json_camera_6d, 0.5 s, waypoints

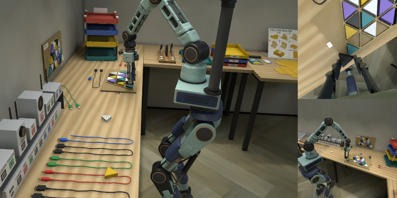R -111 -131 1886, 3 92 38, 36 -37 86, 46. Base. Camera 788, 7 -90 -43
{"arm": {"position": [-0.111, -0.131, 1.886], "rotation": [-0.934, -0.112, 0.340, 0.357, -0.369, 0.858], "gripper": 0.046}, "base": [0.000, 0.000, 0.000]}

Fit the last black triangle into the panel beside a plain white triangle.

{"arm": {"position": [-0.115, -0.160, 1.984], "rotation": [-0.876, -0.167, 0.452, 0.482, -0.349, 0.804], "gripper": 0.042}, "base": [0.000, 0.000, 0.000]}
